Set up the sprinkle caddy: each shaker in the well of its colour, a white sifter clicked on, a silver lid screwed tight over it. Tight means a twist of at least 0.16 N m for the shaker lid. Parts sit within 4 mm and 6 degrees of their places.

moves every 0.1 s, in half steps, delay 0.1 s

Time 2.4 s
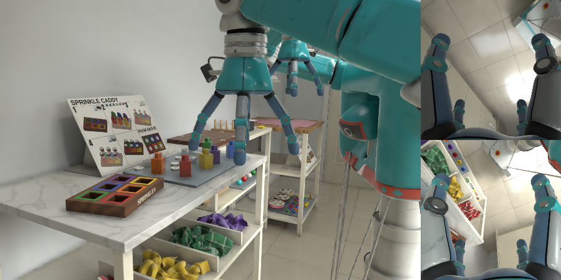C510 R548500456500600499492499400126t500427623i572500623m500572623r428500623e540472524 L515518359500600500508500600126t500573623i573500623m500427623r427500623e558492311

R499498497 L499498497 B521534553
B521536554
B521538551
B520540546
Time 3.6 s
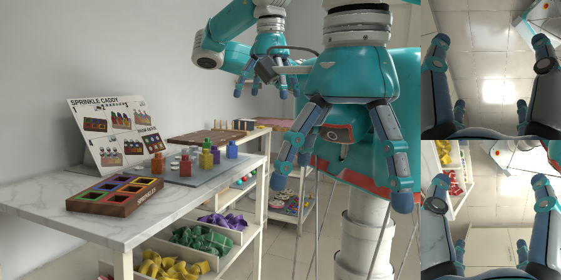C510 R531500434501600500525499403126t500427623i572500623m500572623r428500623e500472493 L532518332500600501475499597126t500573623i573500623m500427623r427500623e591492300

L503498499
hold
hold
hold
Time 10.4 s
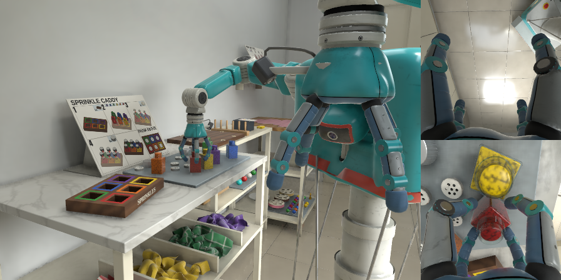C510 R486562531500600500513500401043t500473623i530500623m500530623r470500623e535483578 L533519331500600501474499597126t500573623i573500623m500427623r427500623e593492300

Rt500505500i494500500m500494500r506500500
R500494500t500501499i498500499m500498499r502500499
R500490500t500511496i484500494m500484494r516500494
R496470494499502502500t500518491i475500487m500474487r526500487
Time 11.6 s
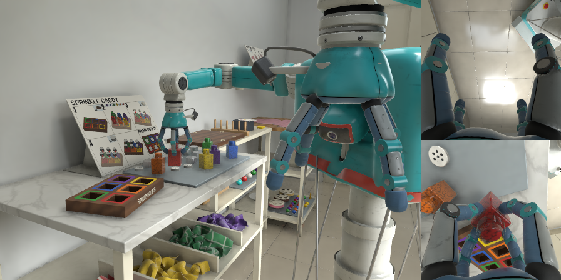C510 R466550497500600500495500400036t500477622i524500622m500526622r475500622e511490557 L533519331500600501474499597126t500573623i573500623m500427623r427500623e593492300

R443496395499512502500e441520399
R443496394499514502500t500521489i471500484m500469483r531500483e449516392
R443494394499514502500e457510385
R442494393499512502500
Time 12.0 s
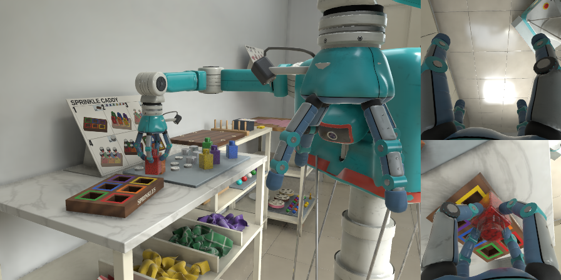C510 R454549477500600500487500401036t500477622i524500622m500526622r475500622e499494533 L533519331500600501474500597126t500573623i573500623m500427623r427500623e593492300

R443496395501512503500
R447496404501512503500
R454494417499512502500
R465494436499512502500
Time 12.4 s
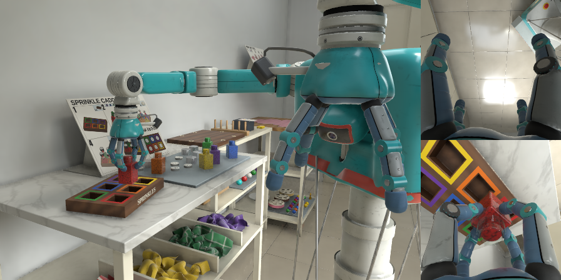C510 R442549456501600500477500403036t500477622i524500622m500526622r475500622e495495505 L533519331500600501474500597126t500573623i573500623m500427623r427500623e593492300

R475496456499508502500
R487496480499504502500
R496496494
hold
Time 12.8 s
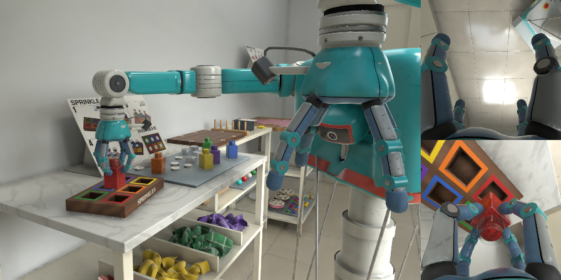C510 R438550450500600500473500404036t500477622i524500622m500526622r475500622e497495493 L533518331500600501474500597126t500573623i573500623m500427623r427500623e593492300

hold
R507508499
R513518500
R511524501
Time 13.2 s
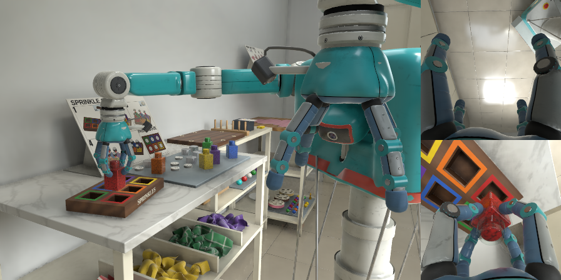C510 R440553450500600500473500404036t500477622i524500622m500526622r475500622e497496494 L533518331500600501474499597126t500573623i573500623m500427623r427500623e593492300

R504524500
R503524499
R502524501
R502526501
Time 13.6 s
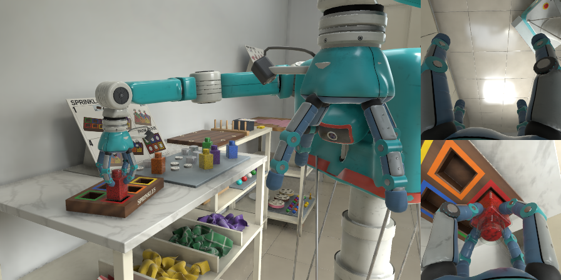C510 R440559450500600500473500404036t500477622i524500622m500526622r475500622e497500494 L533518331500600501474499597126t500573623i573500623m500427623r427500623e593492300

R503526499
R501518498
R500510500
R502504501
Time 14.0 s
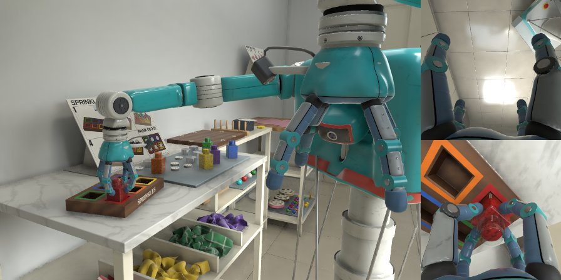C510 R440563450500600500473500404036t500477622i524500622m500526622r475500622e497502493 L533519331500600501474499597126t500573623i573500623m500427623r427500623e593492300

hold
hold
R502500501t500517492i478500489m500476488r524500489
R502498501t500506498i492500497m500491497r509500497
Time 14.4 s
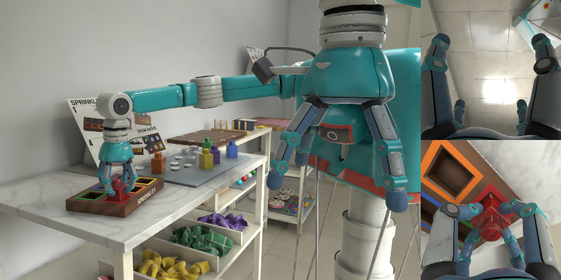C510 R440563450500600500473500404036t500476622i524500622m500526622r475500622e497502493 L533519331500600501474499597126t500573623i573500623m500427623r427500623e593492300

R502496501t500499500i501500500m500501500r499500500
R502490501t500498500i502500500m500502500r498500500
R502470501t500497500i503500500m500503500r497500500
R502444501t500497500i503500500m500503500r497500500
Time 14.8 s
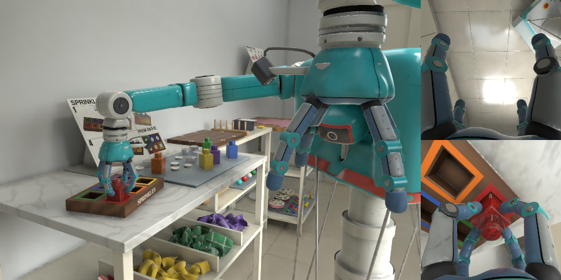C510 R440559450500600500473500404042t500473622i527500622m500529623r471500623e497501494 L533519331500600501474499597126t500573623i573500623m500427623r427500623e593492300

R502420505e495454515
R504414515500498500500t500497500i503500500
R509432554r499500500
R516462593t500498500i503500501m500501500r499500500
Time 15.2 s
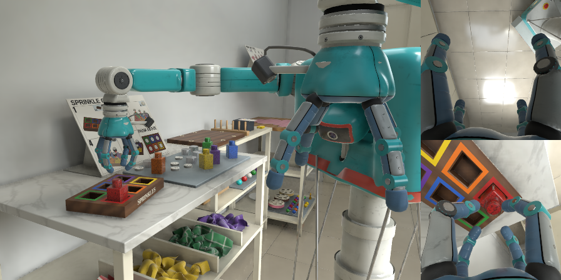C510 R441545454500600500474500403047t500470622i529500622m500531623r470500623e495493502 L533519331500600501474499597126t500573623i573500623m500427623r427500623e593492300

R519482614t500498500
R521492615501498498500e508492618
R522494614
R520496613
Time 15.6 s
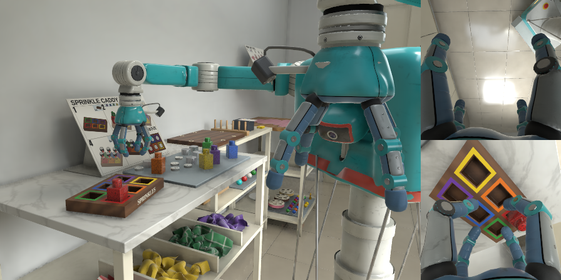C510 R446543482500600500475500403049t500469622i531500623m500531623r469500623e498491529 L533519331500600501474499597126t500573623i573500623m500427623r427500623e593491300

R518498616
R518498616
R520498613500498500500
R520498613
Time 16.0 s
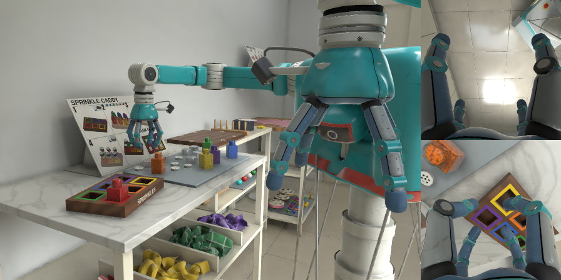C510 R450543504499600500476500403049t500468622i531500623m500531623r469500623e506490550 L533519331500600501474499597126t500573623i573500623m500427623r427500623e593491300

R518502603e543484566 Le498500499
R514506588501498498500
R511510563
R508514542
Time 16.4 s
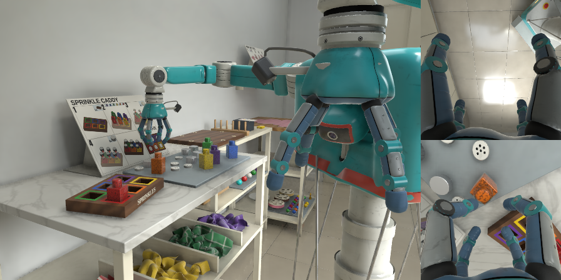C510 R454545524500600500477500403049t500468622i531500623m500531623r469500623e514488561 L533519331500600501474499597126t500573623i573500623m500427623r427500623e593492300

R505510521
hold
R502496501
hold
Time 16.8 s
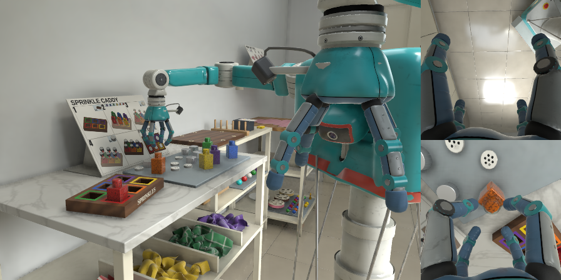C510 R454546526500600501477500403049t500468622i531500623m500531623r469500623e516488563 L533519331500600501474499597126t500573623i573500623m500427623r427500623e593492300

hold
R500496500
R501512498t500497500i503500500m500503500r497500500
R504540496498498499500
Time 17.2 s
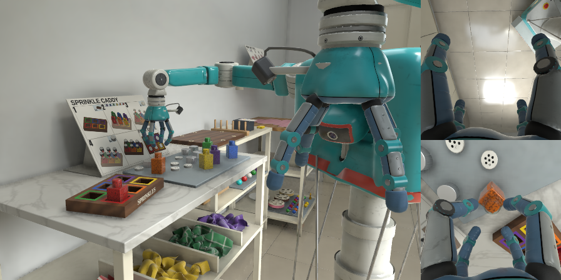C510 R454548526500600501477501403050t500468623i532500623m500532623r468500623e516489563 L533519331500600501474499597126t500573623i573500623m500427623r427500623e593492300

R506558496
R504558500500498500500
R503544499499498502500
R500526500
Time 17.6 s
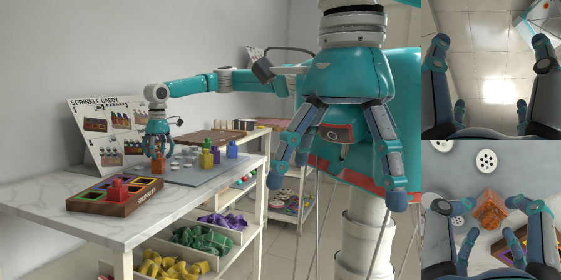C510 R454560525500600500478500402055t500466623i534500623m500534623r466500623e515494562 L533519331500600501474499597126t500573623i573500623m500427623r427500623e593492300

R502512501
hold
hold
hold
